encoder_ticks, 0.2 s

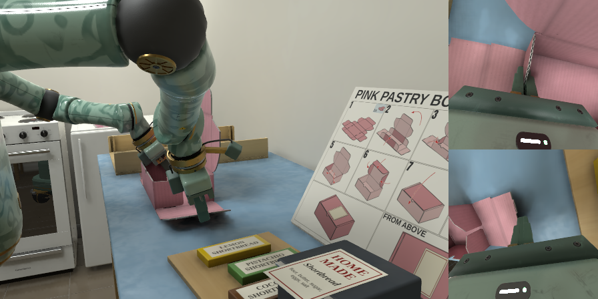R joints 101 49 -121 118 77 -54 109, 460 -181 33, 30 23 -93, -22 -93 -30, 0. L joints 63 42 -77 104 59 -78 76, 552 170 18, 53 -11 -84, -21 -98 -1, 2. Torso joints 338. Base. Camera 122 -868 317, 49 85 -20, 86 -50 -4
3199,2604,666,3386,2921,1436,3294,0,2768,2523,1176,3230,2722,1164,2916,2,338,0,0,2048

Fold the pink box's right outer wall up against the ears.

3202,2622,693,3393,2942,1489,3255,0,2760,2517,1171,3219,2706,1172,2914,0,337,0,0,2048
